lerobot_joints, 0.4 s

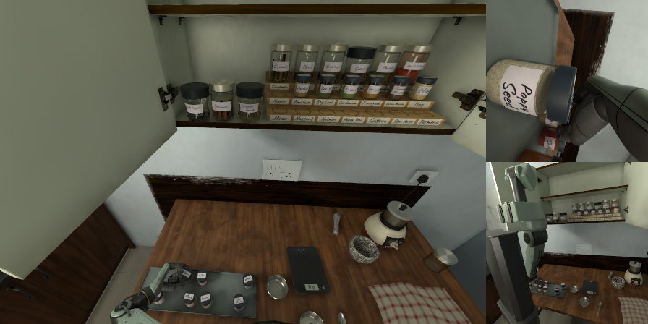R joints -89 24 40 -68 -88 51, 310 418 63, 56 -66 -50, 79 61 9, 25, tips 19 26 148, 20 87 150, 8 52 88, -13 49 78. Torso joints 771. Base. Head 24 38. Camera 109 35 1004, 72 32 -62, 40 -92 0
{"j1.pos": -89.0, "j2.pos": 23.6, "j3.pos": 40.1, "j4.pos": -67.9, "j5.pos": -88.5, "j6.pos": 51.0, "grip.pos": 22, "thumb_x.pos": 19.5, "thumb_y.pos": 25.6, "thumb_z.pos": 148.5, "index_x.pos": 19.7, "index_y.pos": 86.7, "index_z.pos": 149.9, "middle_x.pos": 7.8, "middle_y.pos": 52.5, "middle_z.pos": 87.8, "ring_x.pos": -13.4, "ring_y.pos": 48.9, "ring_z.pos": 78.3, "t1.pos": 771.3, "forward.pos": 0.0, "left.pos": 0.0, "turn_left.pos": 0.0, "pan.pos": 23.8, "tilt.pos": 38.0}

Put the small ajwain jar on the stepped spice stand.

{"j1.pos": -89.0, "j2.pos": 23.7, "j3.pos": 39.8, "j4.pos": -67.9, "j5.pos": -88.4, "j6.pos": 51.1, "grip.pos": 7, "thumb_x.pos": 23.5, "thumb_y.pos": 64.0, "thumb_z.pos": 135.6, "index_x.pos": 26.7, "index_y.pos": 46.9, "index_z.pos": 135.6, "middle_x.pos": 7.8, "middle_y.pos": 52.6, "middle_z.pos": 81.5, "ring_x.pos": -13.4, "ring_y.pos": 48.9, "ring_z.pos": 72.7, "t1.pos": 771.2, "forward.pos": 0.1, "left.pos": 0.0, "turn_left.pos": 0.0, "pan.pos": 23.8, "tilt.pos": 38.0}
